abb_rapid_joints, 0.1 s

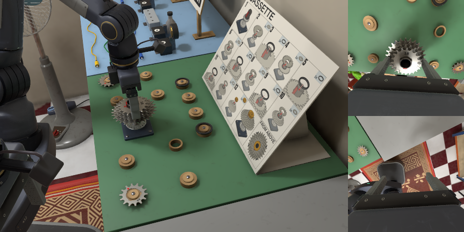R joints -2 0 2 90 -20 92 4, 373 -297 246, 0 0 -100, 0 -100 0, 110. L joints -13 16 -2 107 -21 63 43, 410 187 88, -1 0 -100, 35 -94 0, 89. Torso joints 409. Base. Camera 634 -540 665, -12 76 -64, 99 10 -7
T_ROB_R: MoveAbsJ [-2.2,0.0,1.9,89.6,-20.0,91.8,3.7], vmax, fine, tool0;
T_ROB_R: g_MoveTo 110.0;
T_ROB_L: MoveAbsJ [-12.9,16.5,-1.8,106.6,-21.4,62.9,42.6], vmax, fine, tool0;
T_ROB_L: g_MoveTo 89.4;
Set_torso [408.7];
Set_base [0.0,0.0,0.0];

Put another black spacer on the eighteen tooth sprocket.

T_ROB_L: MoveAbsJ [-13.0,16.3,-1.8,106.3,-21.3,63.3,42.5], vmax, fine, tool0;
Set_base [-0.1,-0.1,0.0];
